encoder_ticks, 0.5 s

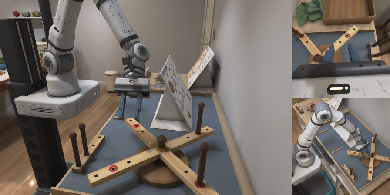R joints 18 26 119 -75 43 -51, 502 -301 202, 5 -71 -70, -100 -7 -1, 38. Torso joints 522. Base. Camera 663 -793 480, -20 90 -39, 98 21 -1
2256,2339,3401,1199,2541,1470,38,522,0,0,2048

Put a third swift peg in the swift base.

2270,2245,3586,1196,2576,1604,41,522,0,0,2048
